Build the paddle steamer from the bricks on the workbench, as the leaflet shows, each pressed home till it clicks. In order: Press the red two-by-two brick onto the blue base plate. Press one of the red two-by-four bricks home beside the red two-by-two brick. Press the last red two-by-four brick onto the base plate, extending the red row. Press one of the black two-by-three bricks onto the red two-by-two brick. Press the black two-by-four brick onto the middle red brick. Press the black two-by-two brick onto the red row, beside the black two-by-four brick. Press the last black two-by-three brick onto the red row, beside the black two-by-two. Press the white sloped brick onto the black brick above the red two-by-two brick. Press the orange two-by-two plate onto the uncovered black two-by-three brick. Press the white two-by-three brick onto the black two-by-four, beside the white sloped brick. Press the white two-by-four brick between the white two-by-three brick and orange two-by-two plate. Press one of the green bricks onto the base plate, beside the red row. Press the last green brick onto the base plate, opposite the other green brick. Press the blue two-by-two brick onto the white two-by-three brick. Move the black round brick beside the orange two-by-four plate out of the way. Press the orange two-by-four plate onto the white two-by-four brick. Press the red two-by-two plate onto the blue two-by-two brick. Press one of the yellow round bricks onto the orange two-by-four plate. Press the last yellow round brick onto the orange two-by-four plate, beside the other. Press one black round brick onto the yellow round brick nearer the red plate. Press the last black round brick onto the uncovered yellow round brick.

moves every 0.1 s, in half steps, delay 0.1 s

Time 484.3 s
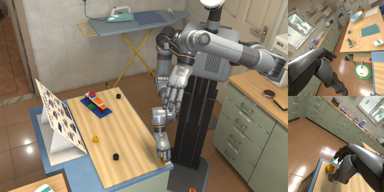C538 R540783487500600500520500402053t517512624i527581625m506581625r487540567e542742598 L538663455500600500534500594096t517513622i529394623m506393625r482393621e633638483

R500532502m500495500e473500508
R500536502t500505500i500495500m500494500e469498507
R500528500t500504500i500495500m500494500e472498504
R500518500i500495500m500494500e478498503
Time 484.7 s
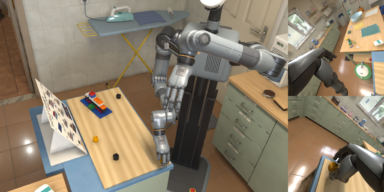C538 R540790487500600500520500402040t517518624i526575625m506575625r487540567e537742599 L538663455500600500534500594096t517513622i529394623m506393625r482393621e633638483

R500508502t500504500i500495500m500494500e488498503
Rt500504500i500495500m500494500e497498503
Rt500504500i500495500m500494500
Rt500504500i500495500m500494500
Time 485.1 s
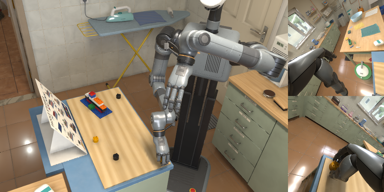C538 R540791488500600500520500402029t517523624i526569625m506567625r487540567e534741599 L538663455500600500534500594096t517513622i529394623m506393625r482393621e633638483

R500502500t499500500i500495500m500494500
Rt500506499i500498500m500497499
R500502500500502500500t501519495i499493498m500492496r500500498
Rt503531490i499488496m500488494r500500497
Rt504533488i499486495m500486493
